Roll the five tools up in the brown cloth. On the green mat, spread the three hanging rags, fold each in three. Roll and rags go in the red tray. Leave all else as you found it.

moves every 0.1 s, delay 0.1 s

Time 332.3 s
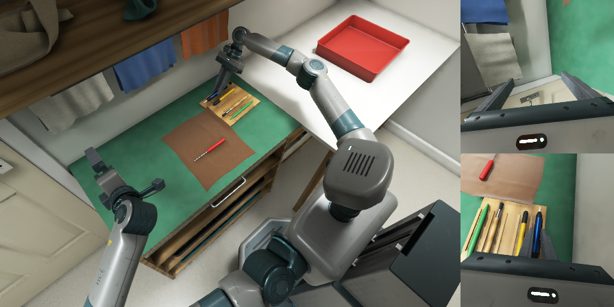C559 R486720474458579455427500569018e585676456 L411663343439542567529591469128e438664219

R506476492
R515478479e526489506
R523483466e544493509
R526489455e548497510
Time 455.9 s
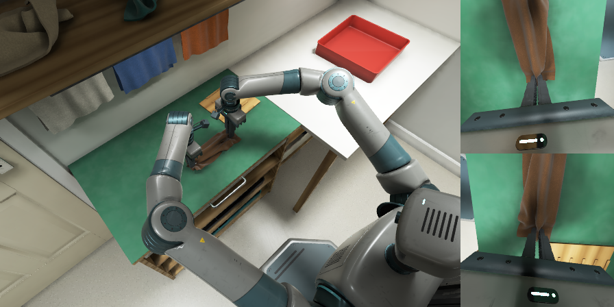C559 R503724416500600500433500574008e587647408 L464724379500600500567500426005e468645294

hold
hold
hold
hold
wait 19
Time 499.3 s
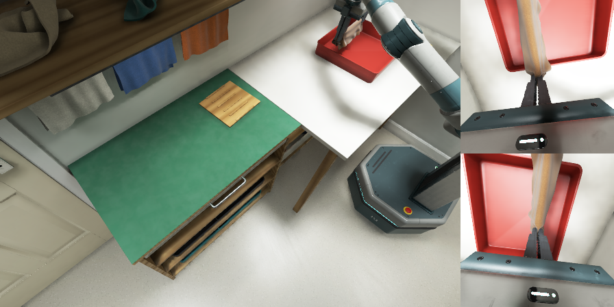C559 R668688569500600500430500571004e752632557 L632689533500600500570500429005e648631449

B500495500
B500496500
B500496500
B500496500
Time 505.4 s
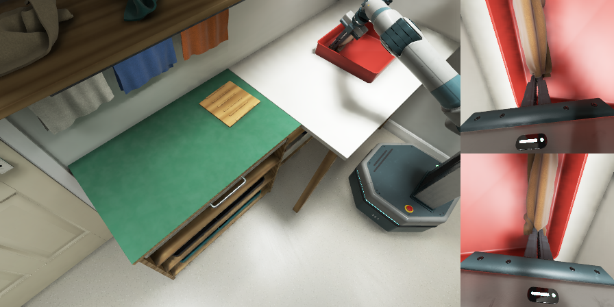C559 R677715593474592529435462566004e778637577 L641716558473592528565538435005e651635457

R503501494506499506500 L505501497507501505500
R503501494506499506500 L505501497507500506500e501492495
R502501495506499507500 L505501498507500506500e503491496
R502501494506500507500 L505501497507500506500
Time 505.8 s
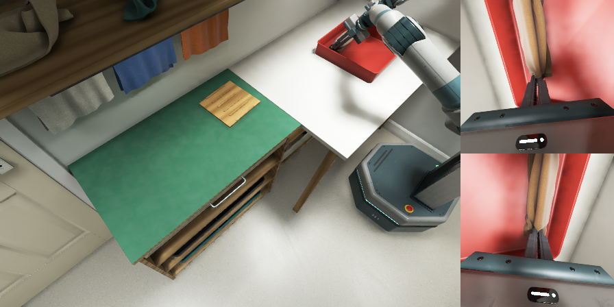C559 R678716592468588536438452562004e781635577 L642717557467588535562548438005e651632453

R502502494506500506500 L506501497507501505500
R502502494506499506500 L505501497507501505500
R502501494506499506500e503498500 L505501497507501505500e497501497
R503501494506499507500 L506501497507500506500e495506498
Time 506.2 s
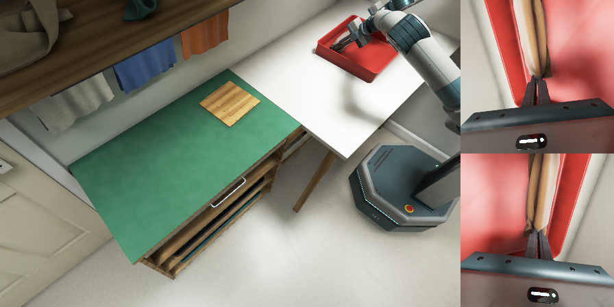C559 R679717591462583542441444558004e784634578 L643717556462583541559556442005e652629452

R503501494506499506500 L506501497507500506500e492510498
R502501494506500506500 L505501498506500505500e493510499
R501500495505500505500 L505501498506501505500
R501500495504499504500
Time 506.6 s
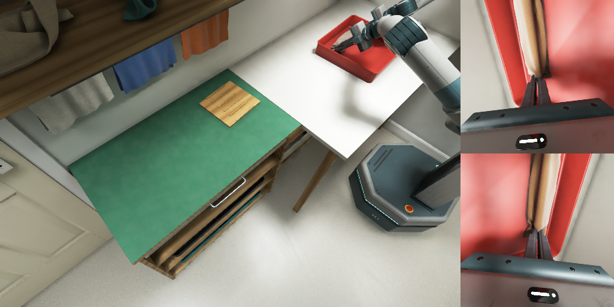C559 R680717590457577548446436554004e785633578 L644718555456577547555564446005e650630450

hold
hold
hold
hold
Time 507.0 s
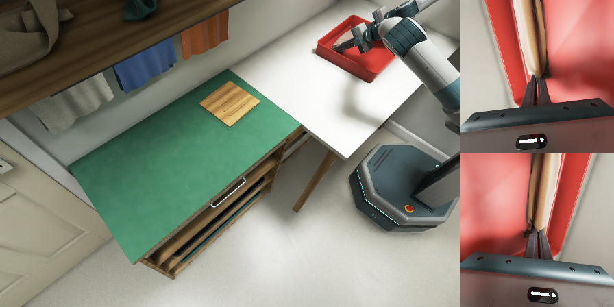C559 R680718590455574550447433552004e786634578 L645718555454575549553567448005e649631450

R498499497 L503499501
R498499496500500501514 L504499502501500500513
R498498496 L504498502
R498498495500500500510 L504498502
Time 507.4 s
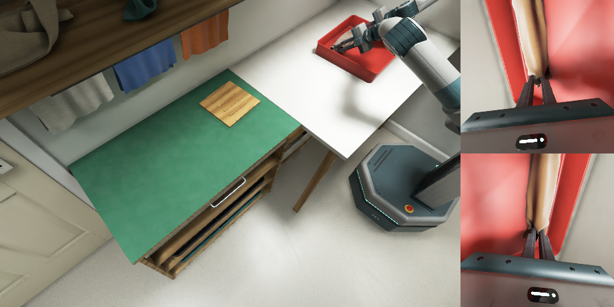C559 R680718589455574550447433552018e786634578 L645718555455574549553567448018e649631450

R500498498500500500500 L502498499
R501497498 L502497498
R502496498 L502496497
R503494496500500500503 L503494497500500500504
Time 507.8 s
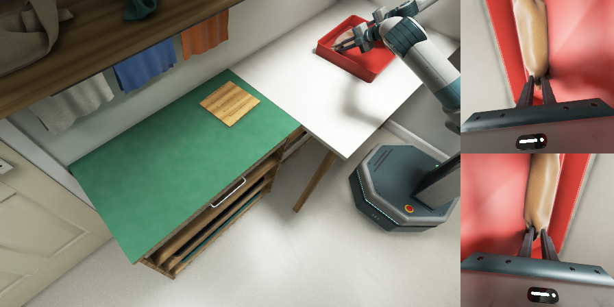C559 R680717588455574550447433552019e785634578 L646718555454574549553567448018e649631450

R505490494 L505491494
R508486491 L507486492
R509484490 L508483490
R510482489500500500504 L509482489500500500504
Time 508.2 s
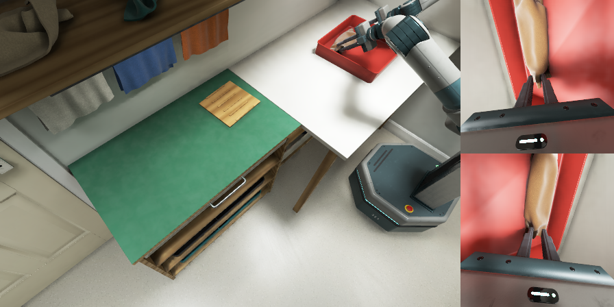C559 R681714586455574550447433552022e787632577 L648714553454574549553567448022e650629449

R510478489e509486494 L511478488
R511474487e511483493 L511474488500500500503e506483488
R512468486e513480491 L512468486e508480486
R513465486500500500504e514481491 L512465486e508479485
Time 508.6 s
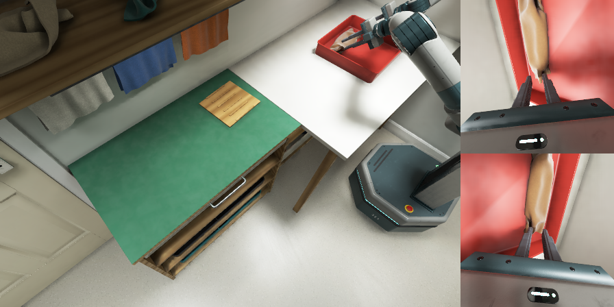C559 R685706583454574549447433552026e790627575 L651707550454574549553567448029e651624445

R511468488e512483492 L511468488e507482487
R508474491 L509475491
R505484494 L505485494
hold
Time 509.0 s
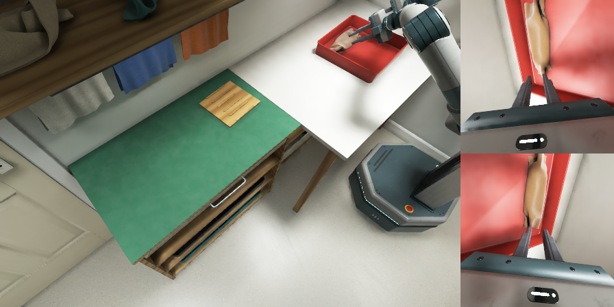C559 R688696579454574550447433552030e795620573 L655697546455574549553567448029e654617440

hold
hold
hold
hold
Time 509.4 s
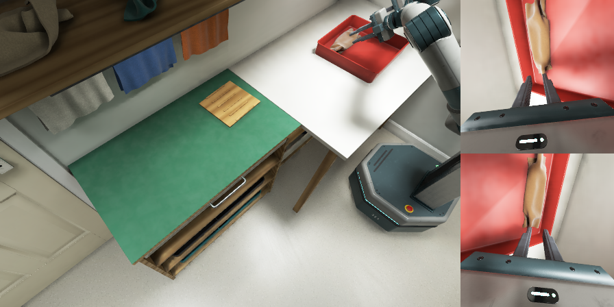C559 R689695579454574549447433552030e796620572 L655696546454574549553567448029e654616439

R496494501502500502500 L496494501502500502500
R490489503505500505500 L490488502505500505503
R483481505509499509500 L483481504509500509500
R477476506511499512503 L478475505511500512500
R474472507513499514500 L475471507513500514500
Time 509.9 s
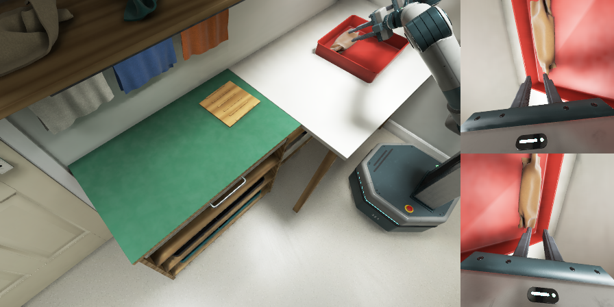C559 R686692580451569553451428549030e795619572 L652693546451570553550572451032e654616437

R474471507513499515503 L474469508514499515500e498500495
R474470507514499515500e485502497 L473469508514499515500e497501496
R474471507514499515500 L474469507514499515503
R476475507514500515500 L477474507514500515500
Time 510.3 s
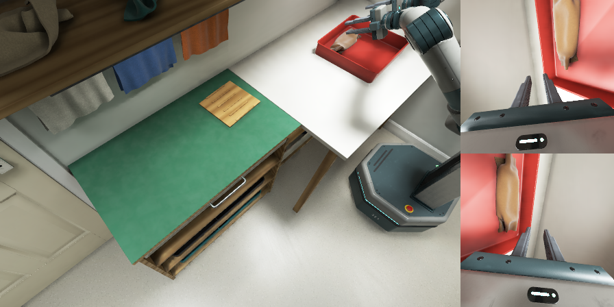C559 R677683583440552561463414536034e791620571 L643683549440551562537586464032e653615435

R479481507514500515500 L481480508514500515500
R483487506514500515500 L485487509514500515500
R488492506515499515500 L490492508514500515500
R490495506515499515500 L493495508515500514500e486530517
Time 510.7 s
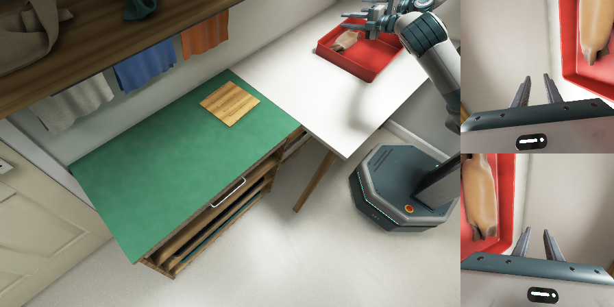C559 R669676585433530568479405521034e785623571 L635676552433530568521595479035e650619435

R492497505515500515500e480524507 L495497508515500514500e483538518
R492498505514500514500 L495499508515500514500
R492499504514500514500 L495499507514500514500
R493498504512500512500 L496499506513500512500
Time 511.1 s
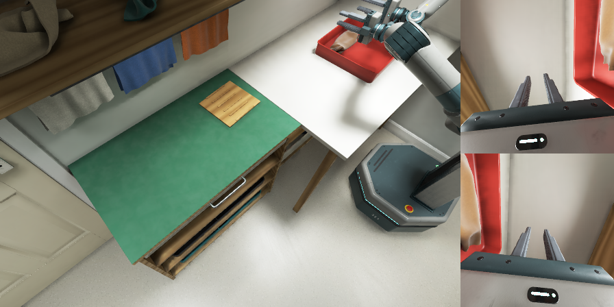C559 R665675588430506571496400504034e779631574 L633675555430507571505600495035e645630441

R496499503510500510500e486527508 L498498505510500510500e492528514
R498498501e492519506 L499499503506500506500e493521508
hold
hold
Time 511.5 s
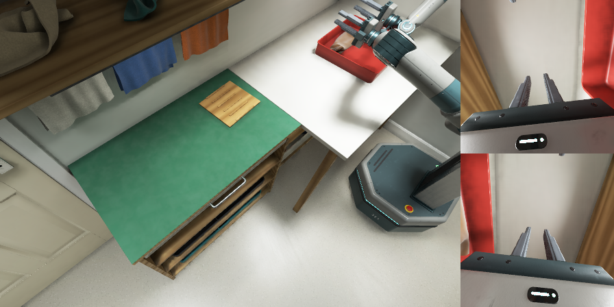C559 R663675589430489571508401492034e775639576 L631675557430489571493599508035e643638446

hold
hold
hold
B500502500
B499507500
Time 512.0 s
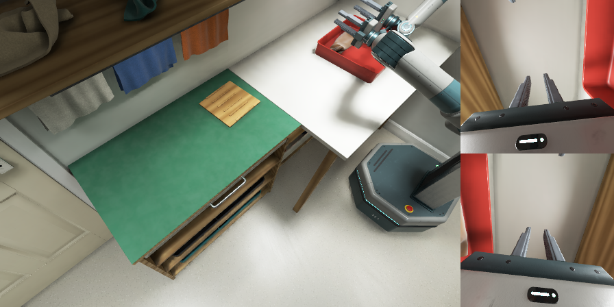C559 R663675589430488571508401492034e774639576 L631675557430488571492599509035e642639446

B498515500
B497524500
B496533500
B495540500
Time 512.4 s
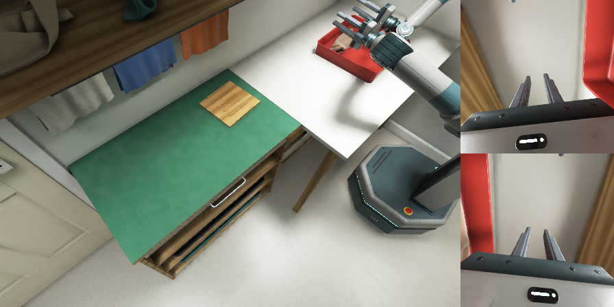C559 R660675585430488571509401492034e771639571 L628675553430488571492599508035e639639441

B494546500
B493551500
B492557500
B492561500
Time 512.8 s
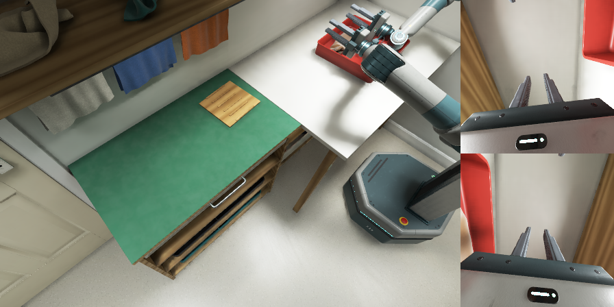C559 R647675568430488571508401492034e758639556 L615675537430488571492599508035e626639425

B491565499
B491567500
B491568500
B491569500
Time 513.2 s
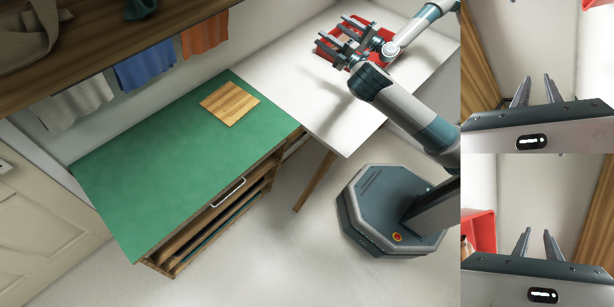C559 R630675546430488571508401492034e741639533 L598675514430488571492599508035e609639403

B491569500
B491567500
L501499499 B492564500
B492561500
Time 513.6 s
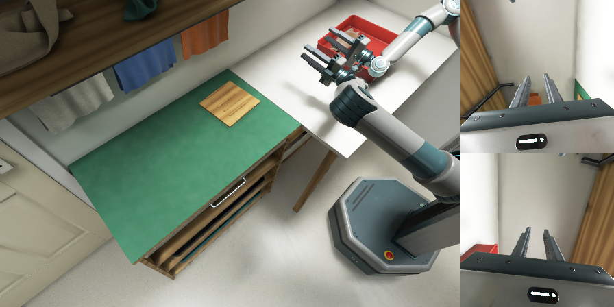C559 R611675521430488571508401492034e722639509 L579675490430488571492599509035e590639378

B493556500
B493551500
B494545500
B495538499
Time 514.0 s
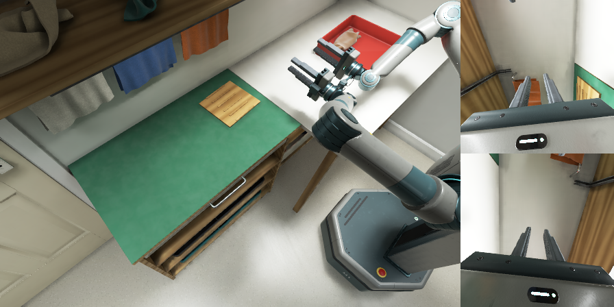C559 R595675501430488571508401492034e707639489 L563675470430488571492599509035e575639358

B496530500
B497523500
B498515500
B499507500
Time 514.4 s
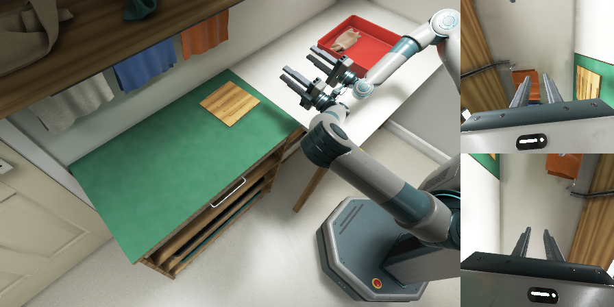C559 R587675490430488571508401491034e698639478 L555675459430488571492599509035e566639347

B500504500
B502508499
B504516499
B506524499
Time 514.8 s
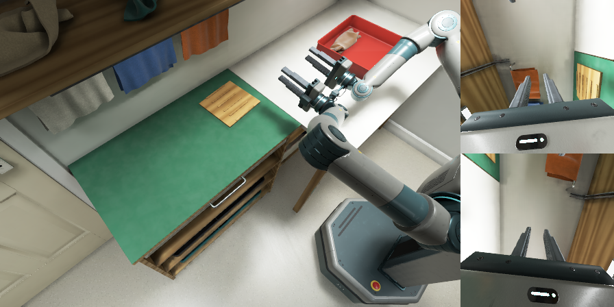C559 R585675489430488571509401492034e696639475 L553675457431488571492599508035e564639345

B507532499
B508538499
B510543498
B512549498
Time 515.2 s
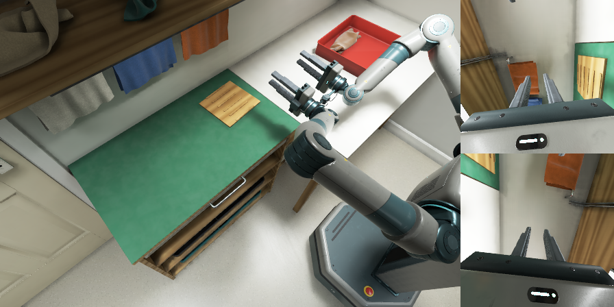C559 R574675482430488571508401492034e685639468 L542675450431488571492599508035e552639338

B513554498
B513558498
B514562498
B515565498
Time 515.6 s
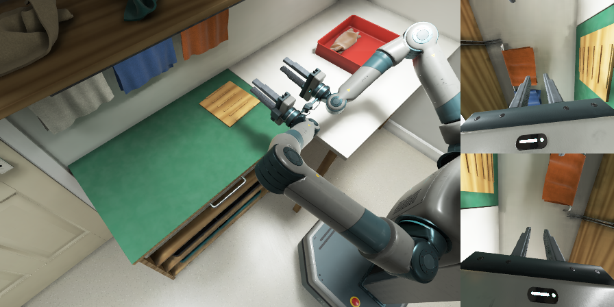C559 R554675470431488571508401492034e665639456 L522675439431488572492599508035e532639327

B516567497
B516568497
B516569498
R501499499 B516569498
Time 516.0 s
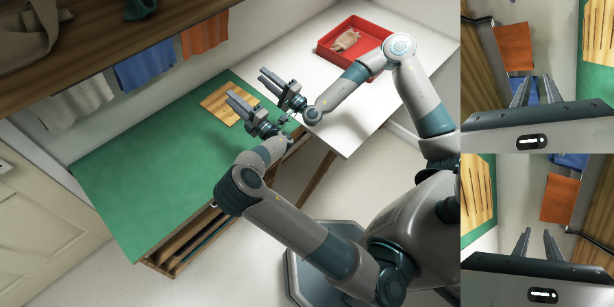C559 R529675455432488572508401492034e641639441 L497675425432488572492599509035e506639313

B515567497
B515565497
B514562498
B513559498
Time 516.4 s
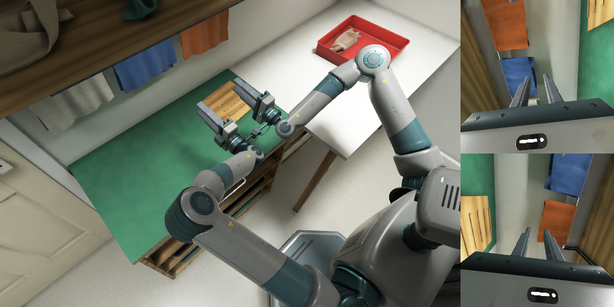C559 R504675441432488573508401491034e615639425 L471675410432488573492599509035e480639298

B512554498
B512549498
B511544499
B509538499
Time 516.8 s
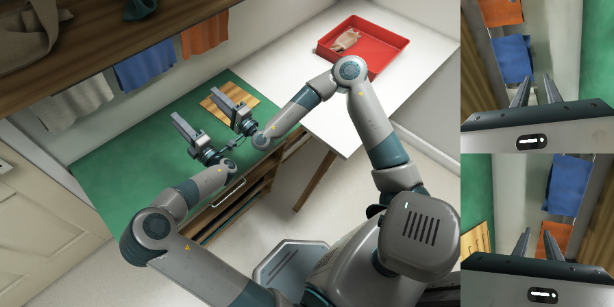C559 R484675429433488573508401491034e595639413 L450675398433488573492599509035e458639287

B507531499
B505524499
B504517499
B502510499
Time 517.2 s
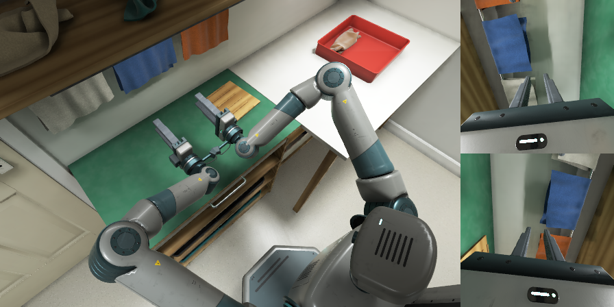C559 R471675422433488573508401491034e582639405 L438675391433488573492599509035e445639280

hold
hold
hold
hold
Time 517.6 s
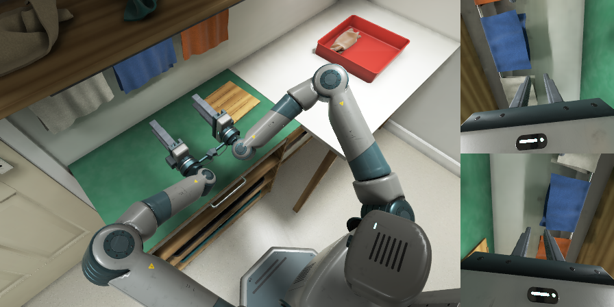C559 R470675421433488573508401491034e580639404 L436675390433488573492599509035e443639279

hold
R497496504503500502503 L497497504503500502503
R495493510505500505507e497516506 L494494510505500505507e496517508
R490490518509500508500e495527509 L489492518509500508500
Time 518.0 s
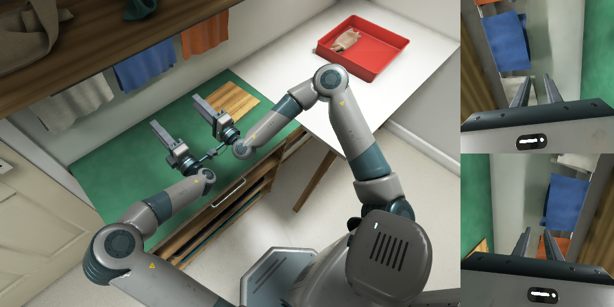C559 R469675421433487573509401491036e580640404 L436675391433487573492599510038e443640279

R487487524512500511504e495538513 L485491523512500511504e496534518
R485485527514500512500e491538510 L483489526514500512500e499536521
R485484528514500513504e487534506 L483489526514500513504e499540522
R484483527515500513500 L483487525514500513500e503537524
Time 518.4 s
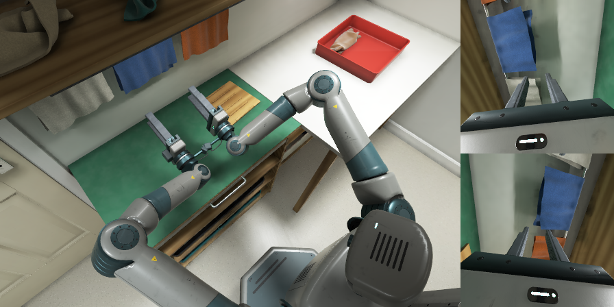C559 R465671429436471571519404479045e579650407 L431672398435471570481596521046e442649284

R485483525514500513500e483531501 L483488523514500513500e506533523
R487485520511500509500e487528501 L485489520511501510500
R490488515507500506500e492523501 L488491517507501507500e504522514
R492489511504500504500 L490490514e501521509
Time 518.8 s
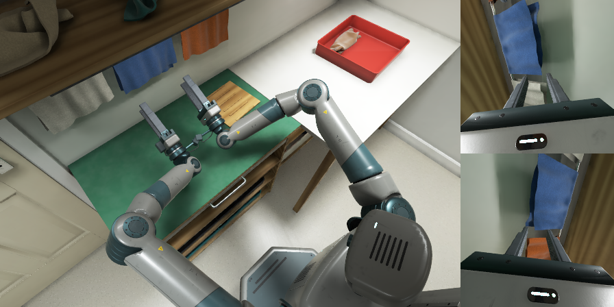C559 R459666438441452565532413464049e574659408 L425668407441452564468587536050e444660292

R493490509503500503500 L490491512502500503500e501518507
R492490509 L488492511502500502500
R491490509502499502500 L489492512502500502500
R492490509502500502500 L489491512502500502500
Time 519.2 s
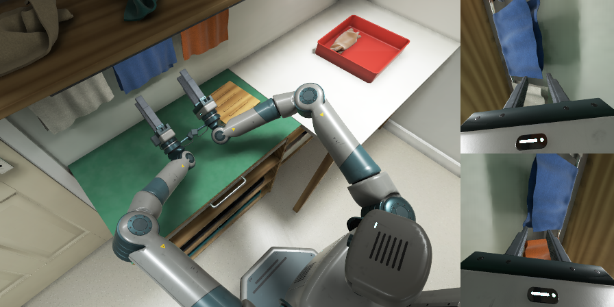C559 R456663442443447563536415460049e572663408 L421666412443447562464585539050e444665294

R492490509503500502500 L490492511502500502500
R493491507 L491493509502500502500
R495493505502500501500 L493494507
R497495503 L497495504501500501500
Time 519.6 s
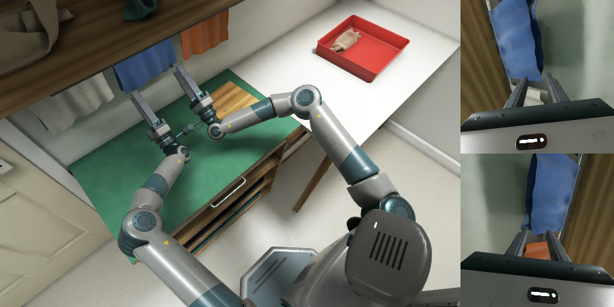C559 R453659446445443561538418458049e569664407 L417663416444444561462583542050e446667297

R499497501 L499497501
hold
hold
hold
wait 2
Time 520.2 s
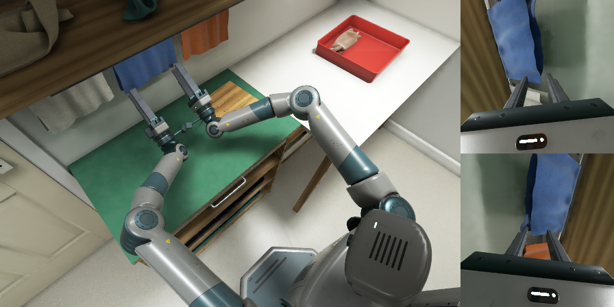C559 R452659447445443561538418457049e568664406 L416662418445443561461582542050e447668298

L501498498
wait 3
R500498501
R498497503 L500498499
R495496506 L500497500
